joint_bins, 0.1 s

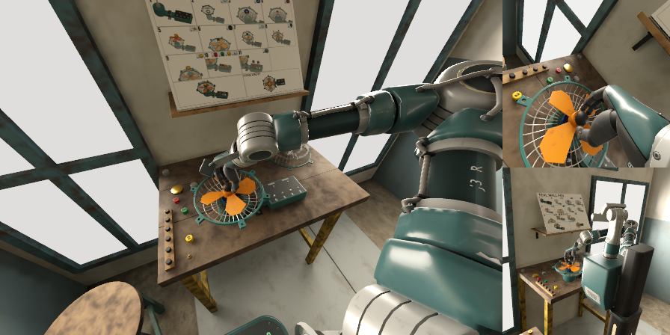R joints 124 52 -119 130 76 -56 61, 410 -85 138, -1 0 -100, 93 37 -1, 30, tips 15 23 124, 23 68 125, 6 68 125, -10 41 58, -22 40 52. Torso joints 562. Base. Head -21 43. Camera 69 -33 498, 71 -26 -66, -36 -93 -2

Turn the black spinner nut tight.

122 132 132 120 153 136 78 83 128 128 128 128 128 128 128 128 128 128 128 127 128 128 128 128 128 128 128 128 128
